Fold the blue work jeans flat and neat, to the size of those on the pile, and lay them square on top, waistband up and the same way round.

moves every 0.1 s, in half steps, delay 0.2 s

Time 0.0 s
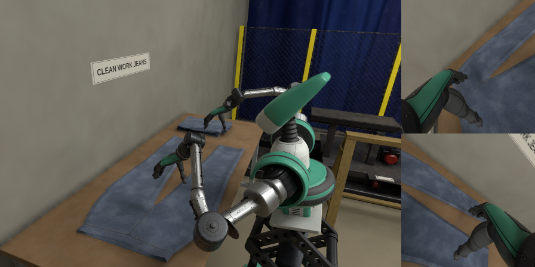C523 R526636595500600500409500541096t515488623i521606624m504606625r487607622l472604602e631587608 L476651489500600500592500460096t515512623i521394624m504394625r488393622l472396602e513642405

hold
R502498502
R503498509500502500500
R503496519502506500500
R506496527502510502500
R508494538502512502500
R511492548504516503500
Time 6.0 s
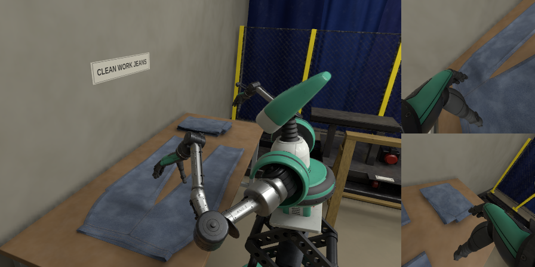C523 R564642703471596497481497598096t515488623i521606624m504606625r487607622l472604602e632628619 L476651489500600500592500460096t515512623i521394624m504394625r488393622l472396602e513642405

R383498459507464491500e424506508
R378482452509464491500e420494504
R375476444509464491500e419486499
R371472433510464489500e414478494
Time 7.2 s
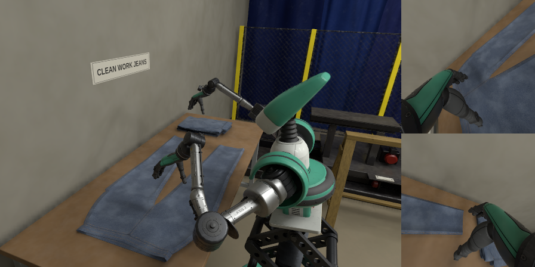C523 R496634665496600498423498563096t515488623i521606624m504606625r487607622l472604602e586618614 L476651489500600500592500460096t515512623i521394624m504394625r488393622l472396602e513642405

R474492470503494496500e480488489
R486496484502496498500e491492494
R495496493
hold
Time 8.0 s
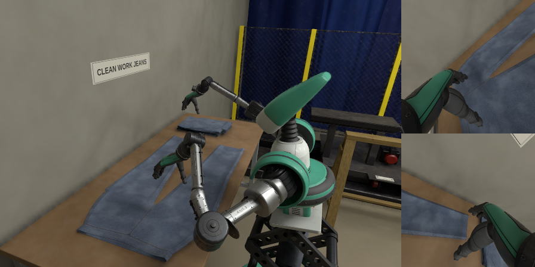C523 R490632658500600500419500559096t515488623i521605624m504606625r487606622l472604602e581615611 L475651489500600500592500460096t515512623i521395624m504394625r488394622l472396602e513642405

Rt500512500i500487500m500488500r500488500l501492504 L463488478500496500500t500488500i500513500m500512500r500512500l500508504
Rt500511500i500489500m500489500r500489500l501492504 L450484470500494500500t500489500i500511500m500511500r500511500l501508504
Rt500512501i500495501m500497500r500494500l500494503 L441482464500492500500t500488501i500505501m500503500r500506500l501506503
Rt500503500i500499500m500499500r500499500l500501500 L432480459500492500500t500497500i500501500m500501500r500501500l501500500
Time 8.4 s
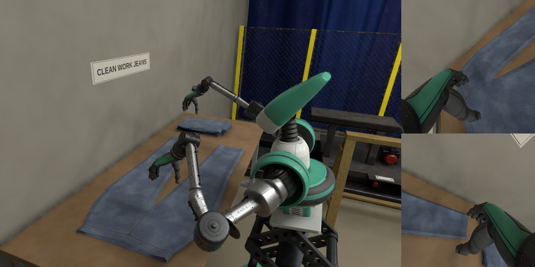C523 R490632658500600500419500559074t515502624i521590625m504592625r488592622l472595607e581615611 L468649485500600500593499463073t515498624i521410625m504408625r488408622l472405607e513641404

Rt500505500i500498500m500499500r500499500l500498501 L424478456500492502500t500494500i500502500m500502500r500502500l500502501
Rt501517499i500490500m500494500l500498501 L416476452500492502500t501483499i500510500m500506500
Rt500499500i500499500m500498500 L415476450500492502500t500501500i500501500m500503500r500502500
Rm500499500r500499500 L411474449500490502500
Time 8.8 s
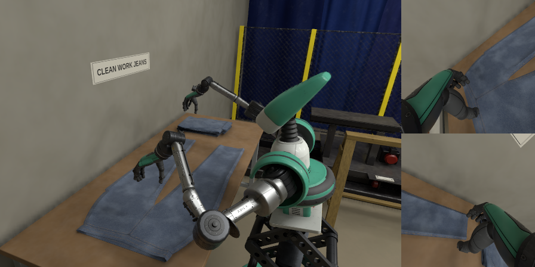C523 R490632658500600500419500559060t515512625i521585626m504589625r488589622l472591609e581615611 L453645476501600500595499468059t516488625i521415626m504412625r488412622l473409609e512639405

L409472447500490502500t499511500
L411472447500490502500
L413474450500490502500
L414476452500490502500
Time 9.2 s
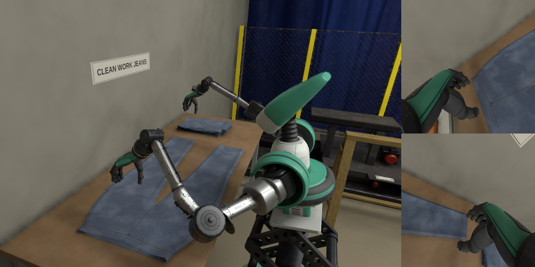C523 R490632658500600500419500559065t515507625i521587626m504588625r488588622l472590609e581615611 L435640465501600500597499474065t515493625i521413626m504413625r488412622l473410609e509637409

L418476453500490502500
L428478456500492502500
L435478461499494504500
L444482467499494504500
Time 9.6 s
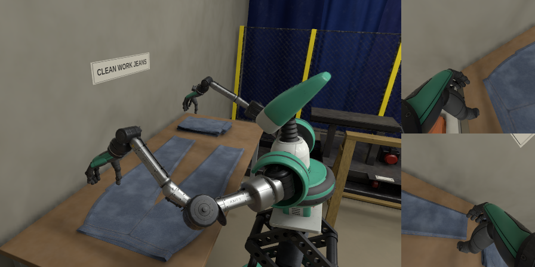C523 R490632658500600500419500559066t515507625i521587626m504588625r488588622l472590609e581615611 L418635455502600500598499480066t515494625i521413626m504413625r488412622l473410609e504632417

L453484474499494504500
L466488483500496502500
L480492489
L491496494
